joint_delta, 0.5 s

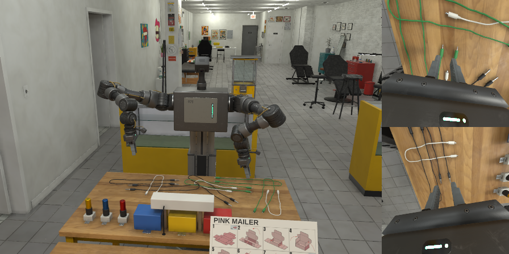R joints 125 58 -128 123 -68 15 57, 423 -369 248, -1 12 -99, 100 9 0, 28. L joints 96 29 -132 138 -73 -25 -88, 345 309 94, 7 24 -97, 97 -26 0, 25. Torso joints 840. Base. Camera 2122 130 943, -95 -9 -30, -10 100 0

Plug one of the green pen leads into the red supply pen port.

R431525507467507469304496 L481506490490501483516497
